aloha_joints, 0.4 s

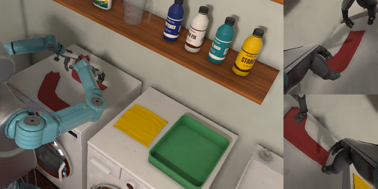R joints 83 11 -77 73 37 -75 63, 648 -33 919, 6 0 -100, 100 -1 6, 54, tips 15 12 124, 21 81 125, 4 82 126. L joints 77 31 -65 77 57 -59 17, 661 159 918, 5 -2 -100, -91 42 -6, 56, tips 15 -11 124, 21 -82 125, 4 -83 125. Torso joints 272. Base. Camera -278 -843 1982, 65 35 -67, 58 -81 14
[1.340, 0.549, -1.128, 1.336, 1.002, -1.029, 0.298, 0.59, 0.015, -0.011, 0.124, 0.021, -0.082, 0.125, 0.004, -0.083, 0.125, 1.452, 0.195, -1.345, 1.275, 0.642, -1.308, 1.106, 0.57, 0.015, 0.012, 0.124, 0.021, 0.081, 0.125, 0.004, 0.082, 0.126, 0.272, 0.000, 0.000, 0.000]

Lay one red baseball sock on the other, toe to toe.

[1.332, 0.537, -1.131, 1.310, 0.993, -1.007, 0.288, 0.59, 0.016, -0.011, 0.124, 0.021, -0.081, 0.126, 0.004, -0.083, 0.125, 1.441, 0.182, -1.347, 1.241, 0.633, -1.285, 1.098, 0.57, 0.015, 0.012, 0.124, 0.021, 0.081, 0.125, 0.004, 0.081, 0.125, 0.272, 0.000, 0.000, 0.000]
